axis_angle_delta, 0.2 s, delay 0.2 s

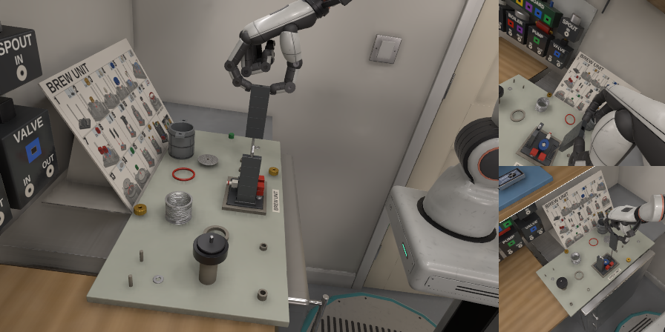R 556 2 1102, -1 8 -100, 99 10 0, 20, tips 24 39 154, 24 95 156, 9 64 89, -14 60 80, -31 59 72. Base. Camera 497 716 1342, 7 -86 -51, -98 -15 12

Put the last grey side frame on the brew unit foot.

position: 0.0 0.0 -7.7; rotation: 0.12 -0.99 0.03 0.5; gripper: 0.5; thumb: 0.1 0.8 -0.3; index: 0.1 -0.8 -0.3; middle: 0.0 0.0 0.0; ring: 0.0 0.0 -0.1; little: 0.1 0.0 0.0
base: 0.0 0.0 0.0
